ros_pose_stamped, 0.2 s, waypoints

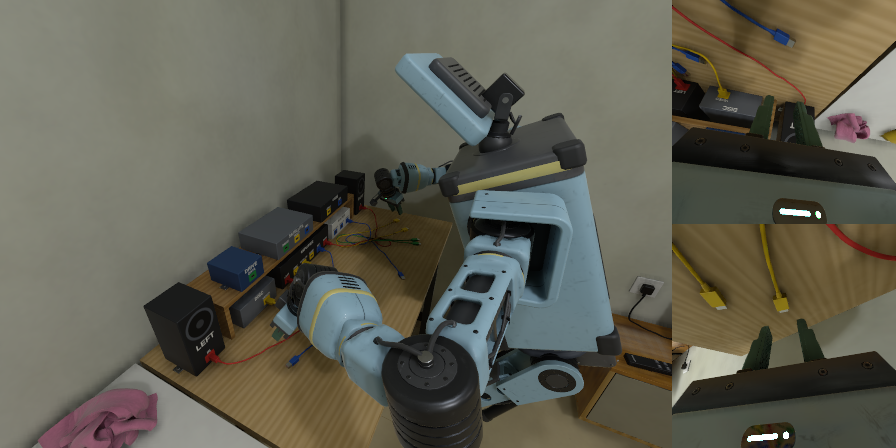R 452 -468 63, -21 -46 -86, 91 -41 0, 35. L 460 409 139, 50 0 -87, 0 100 0, 28. Base. Camera 105 805 706, 41 -78 -48, -89 -46 -1
right_pose: {position: {x: 0.4516, y: -0.4676, z: 0.0628}, orientation: {x: 0.812, y: 0.522, z: -0.219, w: 0.141}}
right_gripper: {position: 0.0348}
left_pose: {position: {x: 0.4602, y: 0.4090, z: 0.1386}, orientation: {x: 0.001, y: 0.966, z: -0.001, w: 0.259}}
left_gripper: {position: 0.0278}
base: {forward: 0.0000, left: 0.0000, turn_left: 0.000}

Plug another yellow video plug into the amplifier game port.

right_pose: {position: {x: 0.4497, y: -0.4686, z: 0.0528}, orientation: {x: 0.816, y: 0.516, z: -0.219, w: 0.139}}
left_pose: {position: {x: 0.4604, y: 0.4092, z: 0.1385}, orientation: {x: 0.001, y: 0.966, z: -0.001, w: 0.259}}
base: {forward: 0.0002, left: 0.0000, turn_left: 0.000}
